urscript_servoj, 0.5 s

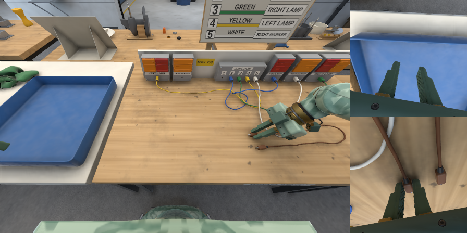R joints 66 82 -66 116 129 -78 -42, 415 -308 17, -1 49 -87, -100 -2 0, 16. L joints 121 111 -91 130 134 -119 49, 324 471 127, 15 -3 -99, 19 98 0, 30. Torso joints 223. Base. Head 0 53. Camera 191 0 427, 60 0 -80, 0 -100 0
servoj([1.1578, 1.4302, -1.1464, 2.0318, 2.2537, -1.3684, -0.7376]) # right
rq_move(219) # right
servoj([2.1067, 1.9390, -1.5932, 2.2668, 2.3429, -2.0814, 0.8477]) # left
rq_move(186) # left
set_torso([0.223])
set_base([0.000, 0.000, 0.0000])
set_head([-0.0013, 0.9309])

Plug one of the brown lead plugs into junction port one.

servoj([1.1959, 1.4234, -1.1222, 2.0337, 2.2759, -1.4064, -0.6535]) # right
rq_move(255) # right
set_base([0.000, 0.000, -0.0001])
